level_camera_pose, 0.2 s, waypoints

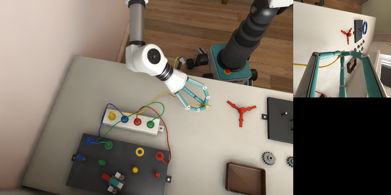R 210 692 256, 73 62 -29, 30 -67 -68, 5, tips 0 -11 199, 3 2 196, -10 7 199. Base. Camera 1556, -1 93 38, 100 1 0
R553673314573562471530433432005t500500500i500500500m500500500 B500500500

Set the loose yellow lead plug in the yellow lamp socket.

R541664306568563463546423455000t500508498i498499499m507488496
